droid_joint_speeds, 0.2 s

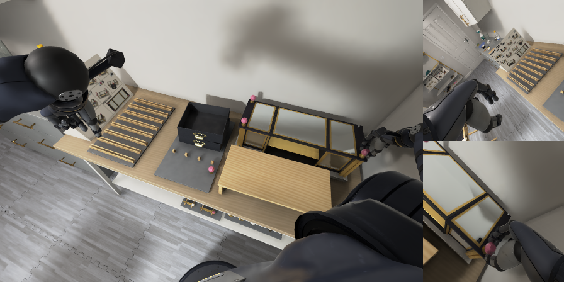R joints -27 50 50 63 61 -57 -18, 246 -778 204, -9 6 -99, 80 -59 -10, 23, tips 15 28 125, 24 66 126, 6 65 126, -10 41 66, -21 39 59. L joints 99 28 -92 110 63 -103 107, 531 100 474, 0 0 -100, -87 -50 0, 29, tips 15 -25 124, 24 -68 125, 7 -69 125, -10 -40 66, -21 -39 60. Torso joints 922. Base. Head -25 52. Camera 119 -33 827, 56 -26 -79, -43 -90 0

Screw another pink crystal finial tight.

[0.00, -0.03, -0.01, 0.08, -0.20, 0.01, 0.37, 0.93, 0.003, 0.030, -0.017, -0.006, -0.034, -0.010, 0.000, -0.024, -0.011, 0.000, 0.000, -0.007, 0.000, 0.000, 0.000, 0.00, -0.01, 0.00, -0.01, 0.00, 0.00, 0.00, 0.70, 0.000, 0.000, 0.000, 0.000, 0.000, 0.000, 0.000, 0.000, 0.000, 0.000, 0.000, 0.000, 0.000, 0.000, 0.000, 0.000, 0.000, 0.000, 0.00, 0.00, 0.00]
